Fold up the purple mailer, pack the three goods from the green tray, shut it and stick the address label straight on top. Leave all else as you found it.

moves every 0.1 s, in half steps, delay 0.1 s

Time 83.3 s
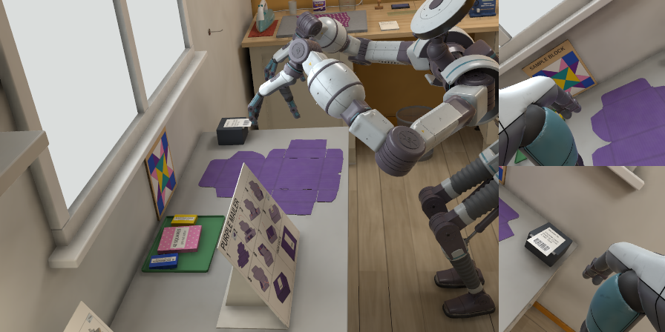C529 R511732853501600500400501502119t521486652i530630654m506630655e603734926 L495709714500600501600500499119t522514652i530370654m506370654e584712635

hold
R500496500 L500496500
R500490500e502486502 L500488500e495504508
R500480500e506474502 L502478500e493504512
R502470500e506464502 L502470500e493494512
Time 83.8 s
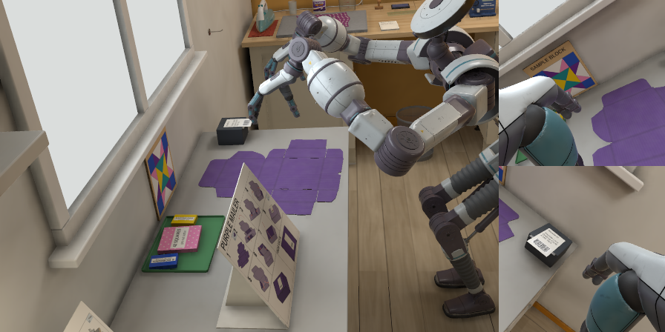C529 R510730853501600500400501502119t521486652i530630654m506630655e603733926 L495707714500600501600500499119t522514652i530370654m506370654e583712635

R502462500e504460500 L502462500e493484512
R500454500e504456500 L500456500e493480516
R500446500500500502500e502448498 L500446500500500502500e493472516
R500450500e502452500 L500450500e495470514
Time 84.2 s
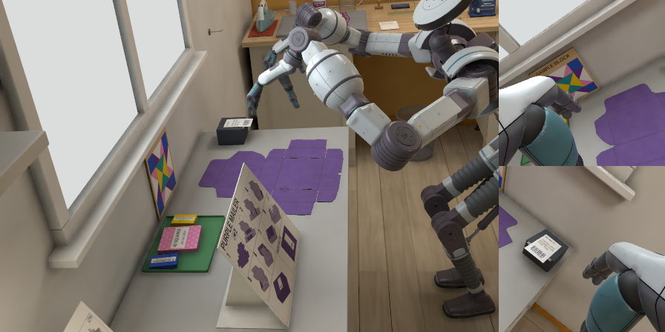C529 R511721853501600500400501502119t521486652i530630654m506630655e604724926 L496698714500600501600500499119t522514652i530370654m506370654e582709638

R500458500e504458500 L500460500e497470510
R500462500e504460498 L500464502e497470510
R500458500e504454498 L500458500e497466510
R500454500e502452498 L500452500e497464510
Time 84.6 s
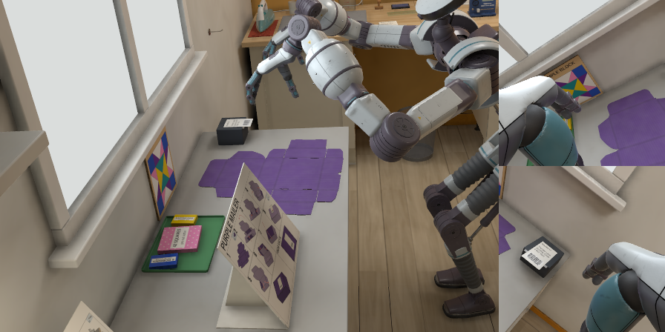C529 R511711853500600500400500502119t521486652i530630654m506630655e605715926 L496689714499600501600501499119t522514652i530370654m506370654e581703641

R500456500e504454498 L500456500e499464508
R500458498e504454498 L500456500e499464508
R500454498e504452500 L500454500e499462508
R500460500e506456500 L500460500e502466506
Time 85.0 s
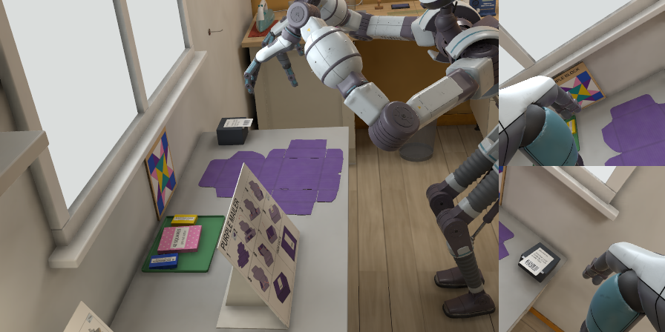C529 R511703853500600500400500502119t521486652i530630654m506630655e605705926 L496680714499600501600501499119t522514652i530370654m506370654e581695642

R500458500e506456500 L500458500e502464506
R500456500e506454500 L500456500e502462506
R502456500e506456500 L502458500e504464506
R502456500500500502500e508454499 L502456500500500502500e504462506
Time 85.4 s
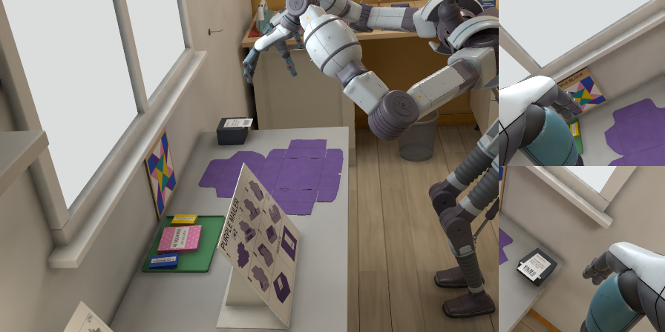C529 R511692853500600500400500502119t521486652i530630654m506630655e606695925 L496670714500600501600501499119t522514652i530370654m506370654e581687644

R500456500e510452499 L502456500e506460506
R500452500e508446499 L502452500e505456508
R500452500e508446499 L500454500e505456508
R500456500e510448499 L500454500e505456508
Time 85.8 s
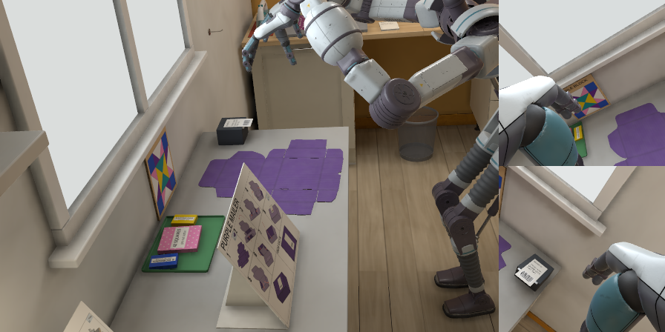C529 R511682853499600500400499502119t521486652i530630654m506630655e608684925 L496660714499600501600501499119t522514652i530370654m506370654e582678645

R500460500e512450499 L500458500e507458509
R502458500e512448497 L502456500e509458509
R502458500e514448497 L502458500e511458509
R502460500e514448497 L500460500e513458509
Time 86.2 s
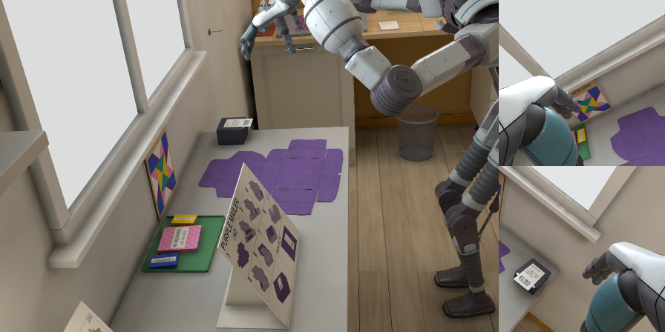C529 R511673853499600500400499502119t521486652i530630654m506630655e610673925 L496651714499600501600501499119t522514652i530370654m506370654e584669647

R500462500e514448495 L500462500e513460511
R498468500e517450493 L498468502e515464513
R498474500500500500500e519452493 L496476502e519466513
R498486500e519460493 L496488500e519474513
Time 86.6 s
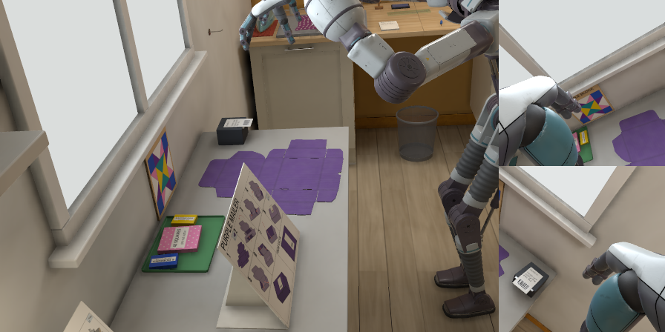C529 R511666853499600500400499502119t521486652i530630654m506630655e613662924 L496644714499600501600501499119t522514652i530370654m506370654e586661650

R498498500500500498500e512478495 L496500500500500498500e509494513
R498510500 L496510500e499508512
hold
L498496500
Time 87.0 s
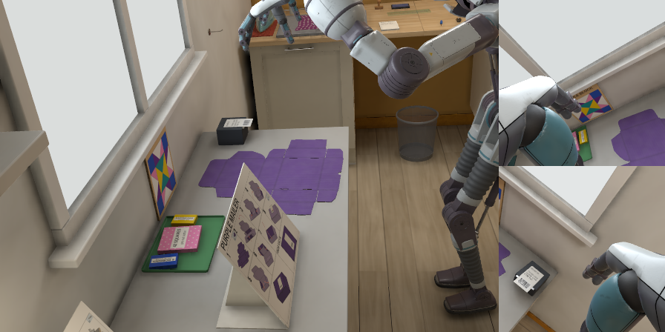C529 R511667853501600500400501502119t521486652i530630654m506630655e615657922 L496645714501600501600499499119t522514652i530370654m506370654e589659652

hold
R504494500500500500500
R502496500
B499503499
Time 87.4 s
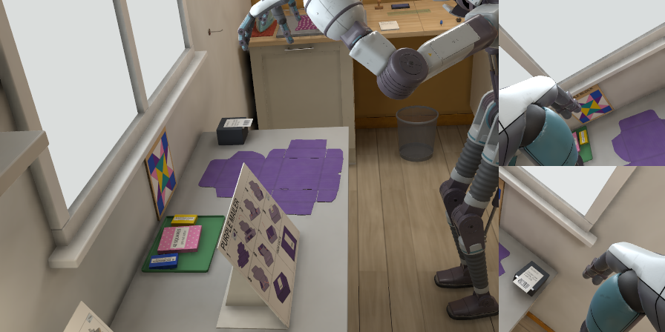C529 R511666853501600500400501502119t521486652i530630654m506630655e615657923 L496644714500600501600500499119t522514652i530370654m506370654e589659652

B498507498
B497512497
L502496494500500500500 B496516496
B494521495
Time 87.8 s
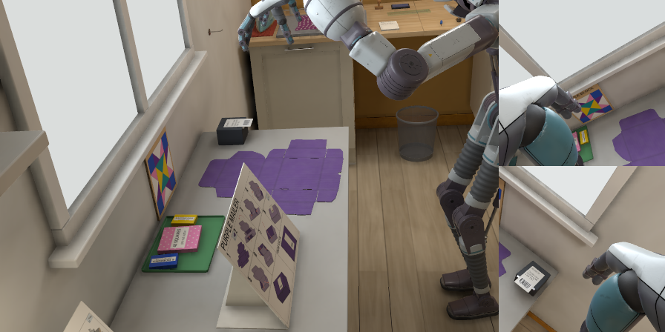C529 R511666851501600500400501502119t521486652i530630654m506630655e617657920 L495644712500600501600500498119t522514652i530370654m506370654e589659650

L502498496 B493525494
B492528493
B491530492
B491533491
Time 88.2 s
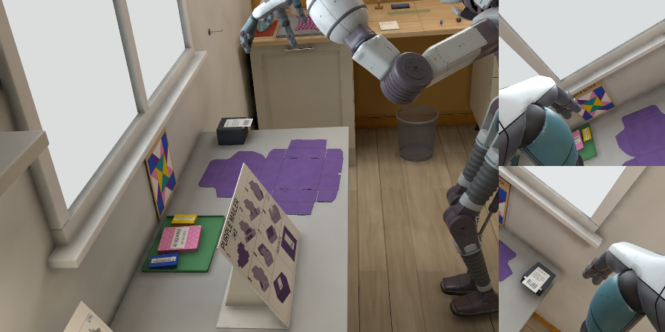C529 R516666843501600500400501504119t521486652i530630654m506630655e622657911 L498644704500600501600500496119t522514652i530370654m506370654e589659642

B490536491
B490537490
B490538490
B490538490
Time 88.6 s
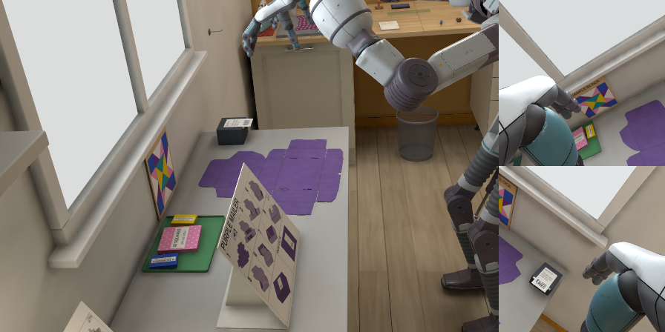C529 R522666833501600500400501507119t521486652i530630654m506630655e630657898 L500643695500600501600500494119t522514652i530370654m506370654e590659630

B489538490
B489537490
B490536491
B491534492
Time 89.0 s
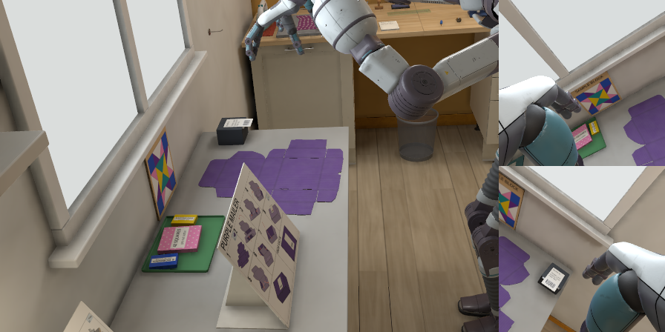C529 R528666822501600500401501510119t521486652i530630654m506630655e638657884 L502644684500600501600500491119t522514652i530370654m506370654e590659617

B491531492
B492528492
B493525493
B494521495
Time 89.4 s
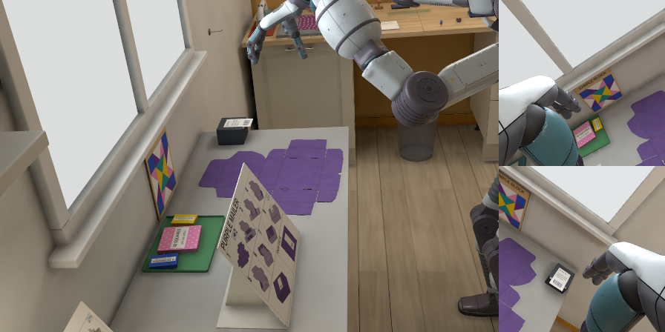C529 R533666812501600500401501512119t521486652i530630654m506630655e644657871 L503644675500600501599500488119t522514652i530370654m506370654e589659606

B496517496
B497512497
B498508498
hold
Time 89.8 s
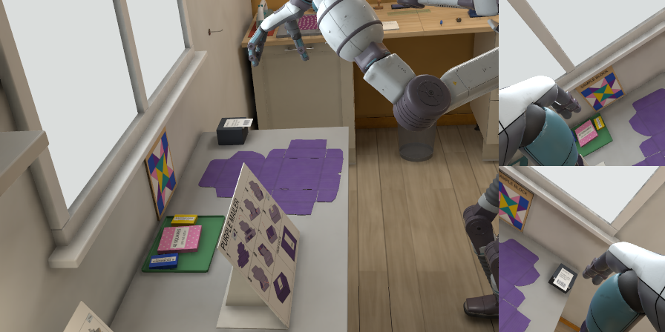C529 R535665807501600500401501513119t521486652i530630654m506630655e647657864 L504643671500600501599500487119t522514652i530370654m506370654e589659599

hold
hold
R500502502 L500500502
R500504494498500500500
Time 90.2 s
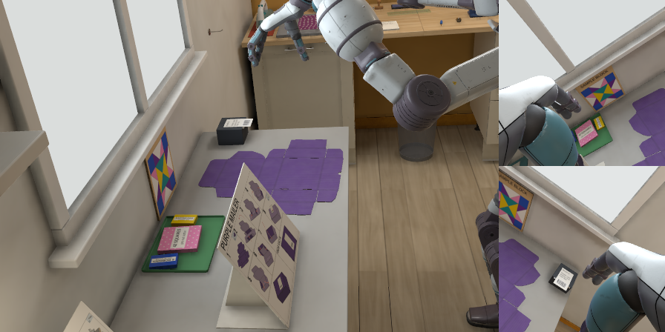C529 R535666807501600500401501514119t521486652i530630654m506630655e647657864 L503643671500600501599500487119t522514652i530370654m506370654e589659599

R497508486496498500500
R497516480494496498500
R495524476490496496500e498508498
R495530468486494497500e500508498
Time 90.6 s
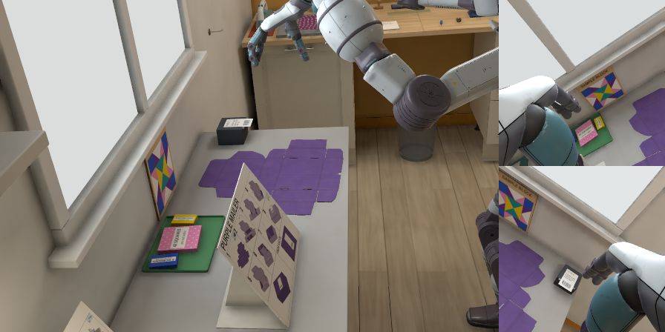C529 R535668805501600498401502512119t521486652i530630654m506630655e647658863 L503643670500600501599500487119t522514652i530370654m506370654e589659599

R494534460484494499500e500512498
R496540452480494497500e500516498
R495548446476492495500e500522498
R495548438472492495500e502524496
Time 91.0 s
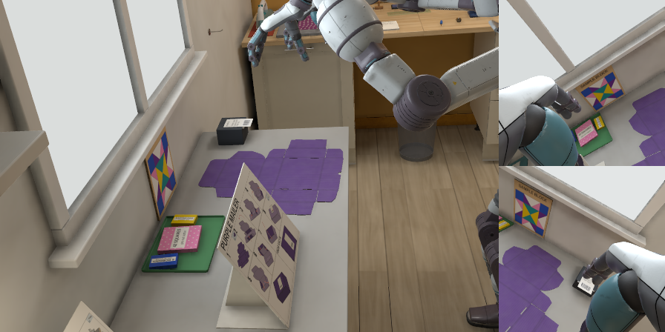C529 R534676794505599484400506507119t521486652i530630654m506630655e646660863 L503644671500600501599500487119t522514652i530370654m506370654e589659599

R499552432468494493500e502526496
R501554428464496494500e502528496
R502558424460496492500e502534494
R504552420455498490500e504534494
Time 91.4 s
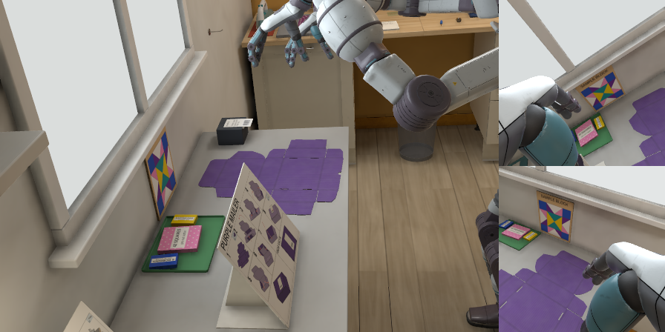C529 R534687779510592462401511500119t521486652i530630654m506630655e646666862 L503644671500600501599500487119t522514652i530370654m506370654e589659599

R506550418453500488500e504534492
R508554418451504486500e506540492
R506548420447508484500e508542492
R504546424443510483500e508544492
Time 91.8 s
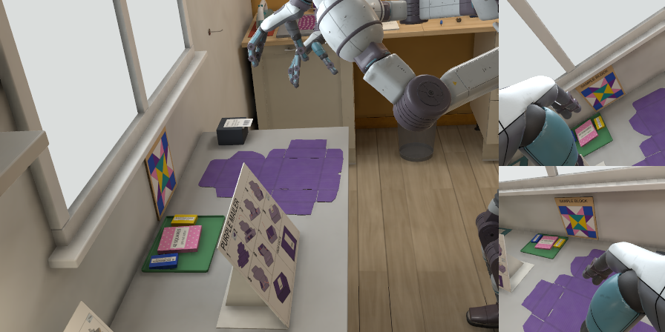C529 R535697760517573433402520496119t521486652i530630654m506630655e646673860 L503643671500600501599500487119t522514652i530370654m506370654e589659599

R503544430441514481500e510546490
R499542436439520475500e512548489
R495528446437526471500e516546489
R494518460436530465500e518544493
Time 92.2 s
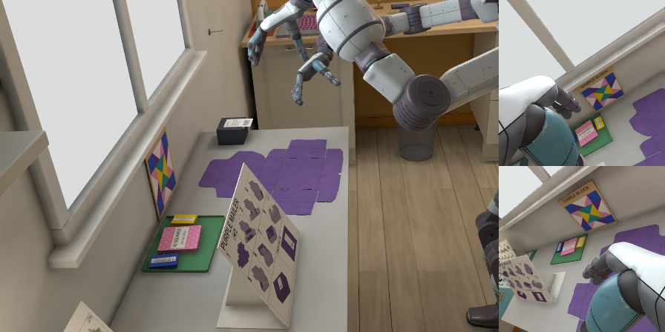C529 R535704744517535408406534496119t521486652i530630654m506630655e648682857 L503643671500600501599500487119t522514652i530370654m506370654e589659599

R491500476434530459500e518536495
R490488490436528455500e518528497
R486476501436528453500e518522499
R484478511438528449500e518520501
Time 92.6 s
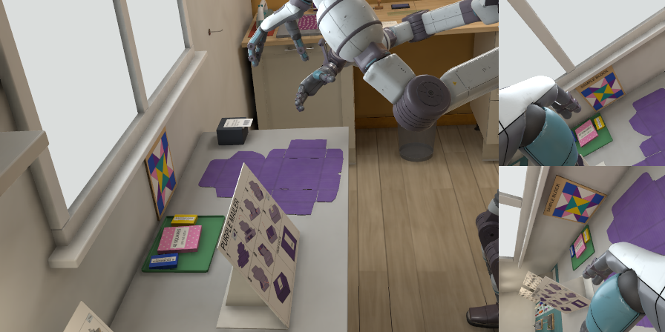C529 R533702739502493400417556494119t521486652i530630654m506630655e651690856 L503643671500600501599500487119t522514652i530370654m506370654e589659599

R481488519437528447500e518522501
R475496527437528445500e518520501
R474506535437528443500e518518499
R474522541439528441500
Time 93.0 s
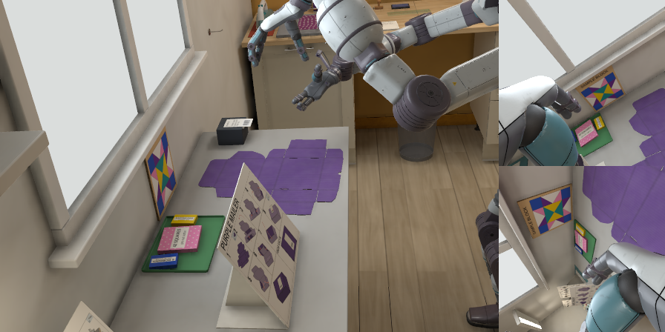C529 R526697745466451419444579475119t521486652i530630654m506630655e654693856 L503643671500600501599500487119t522514652i530370654m506370654e589659599

R476536543441528439500
R480550543441530437500
R480556547439532435500
R474556549437534433500
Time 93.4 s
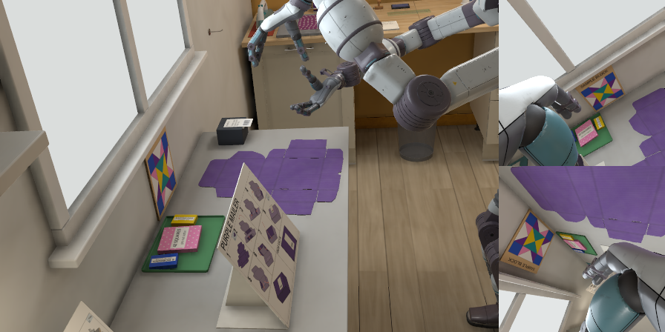C529 R520706756428447455474581447119t521486652i530630654m506630655e659697856 L503643671500600501599500487119t522514652i530370654m506370654e589659599

R460542554431542431500e496512490
R449522556429548433500e481512483
R448508552429548437500e471506481
R452496546431548443500e463500480
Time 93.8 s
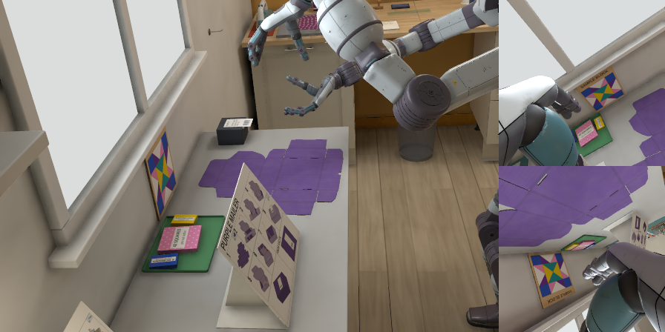C529 R510715770402479503486554417119t521486652i530630654m506630654e658700855 L504643671500600501599500487119t522514652i530370654m506370654e589659599

R466494536433548447500e463500478
R479494525434546449500e463498478
R491496516434544449500e463498480
R502496506438542451500e463498478
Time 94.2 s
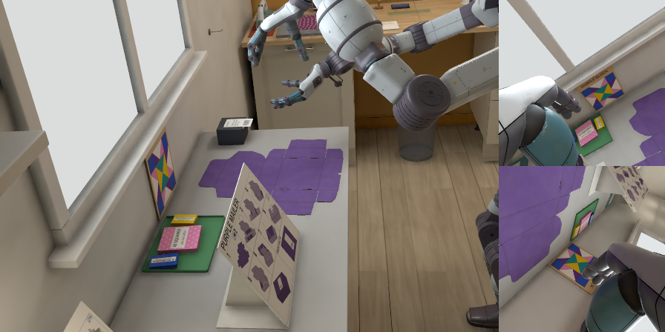C529 R504716778410528535469517407119t521486652i530630654m506630654e651700850 L503643671500600501599500487119t522514652i530370654m506370654e589659599

R510496496440542453500e465498478
R517492487444540453500e465496478
R523494485448540452500e467498476
R525494485454540456500
